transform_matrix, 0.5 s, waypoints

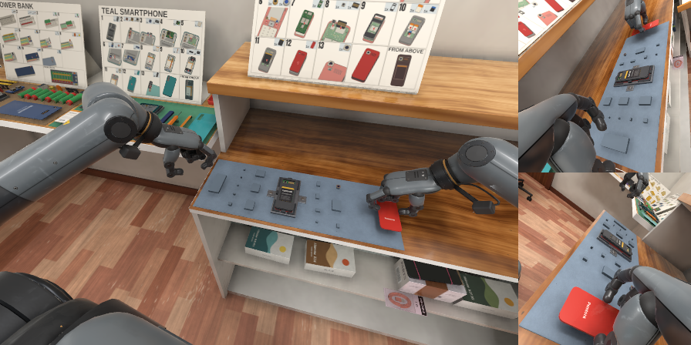R 564 -136 28, 0 0 -100, -1 100 0, 25, tips 17 18 108, 27 75 109, 6 44 64, -13 41 57. L 431 339 109, 0 1 -100, -81 59 1, 25, tips 17 -18 108, 27 -75 109, 6 -44 75, -13 -40 67. Base. Camera 125 31 505, 65 27 -71, 39 -92 0
right matrix: -1.000 -0.015 0.002 0.564 -0.015 1.000 -0.001 -0.136 -0.002 -0.001 -1.000 0.028; gripper: 0.025; thumb: 0.017 0.018 0.108; index: 0.027 0.075 0.109; middle: 0.006 0.044 0.064; ring: -0.013 0.041 0.057
left matrix: -0.587 -0.809 -0.003 0.431 -0.809 0.587 0.005 0.339 -0.002 0.006 -1.000 0.109; gripper: 0.025; thumb: 0.017 -0.018 0.108; index: 0.027 -0.075 0.109; middle: 0.006 -0.044 0.075; ring: -0.013 -0.040 0.067
base: 0.000 0.000 0.000

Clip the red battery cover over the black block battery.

right matrix: -1.000 -0.015 0.002 0.550 -0.015 1.000 -0.002 -0.028 -0.002 -0.002 -1.000 0.038; gripper: 0.010; thumb: 0.018 0.025 0.107; index: 0.027 0.068 0.107; middle: 0.006 0.045 0.064; ring: -0.013 0.043 0.056
left matrix: -0.587 -0.809 -0.003 0.431 -0.809 0.587 0.004 0.340 -0.002 0.005 -1.000 0.108; index: 0.026 -0.075 0.109; middle: 0.006 -0.044 0.074; ring: -0.013 -0.040 0.066
